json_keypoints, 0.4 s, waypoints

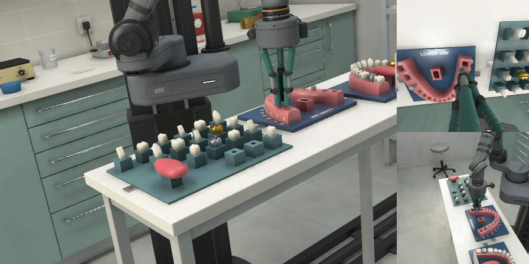R 283 264 27, -1 -1 -100, 94 -35 0, 11. Base. Camera 1458 -62 390, -94 9 -32, 14 98 -14
{"arm": {"points": [283.5, 265.2, 147.1, 268.3, 269.3, 27.2, 297.5, 258.3, 27.1]}, "base": [0.0, 0.0, 0.000]}

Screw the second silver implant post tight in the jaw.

{"arm": {"points": [283.8, 264.5, 147.3, 278.9, 276.4, 27.1, 288.5, 248.9, 27.5]}}
